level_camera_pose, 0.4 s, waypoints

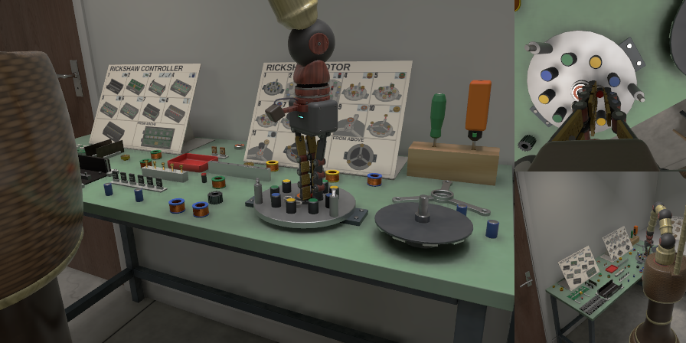R 95 307 772, 1 100 0, 48 0 -88, 11. Base. Camera 361, -2 32 95, 100 5 0
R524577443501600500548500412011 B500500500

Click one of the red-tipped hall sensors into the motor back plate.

R524576443501600500548500412026
